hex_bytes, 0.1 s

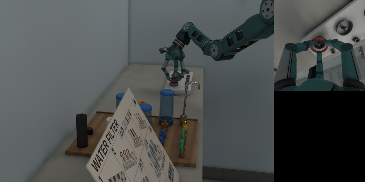R 194 479 1697, 0 100 0, 97 0 26, 42, tips 0 -28 152, 26 15 152, -27 15 152. Base. Camera 554, 0 31 95, 100 -1 0

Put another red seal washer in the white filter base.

8027FE82E800800800D06800800800800800800800800800800800800
